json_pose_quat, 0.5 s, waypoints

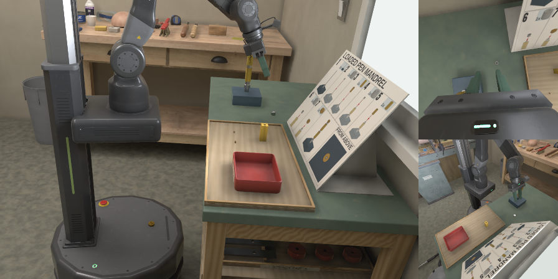R 540 -76 990, 43 -10 -90, -24 -97 0, 34. Camera 109 -1314 1346, 17 88 -44, 98 -16 6
{"arm": {"position": [0.540, -0.076, 0.990], "rotation": [0.027, 0.967, -0.117, 0.224], "gripper": 0.034}}

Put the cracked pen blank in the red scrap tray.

{"arm": {"position": [0.501, -0.009, 1.072], "rotation": [0.018, 0.967, -0.079, 0.242], "gripper": 0.043}}
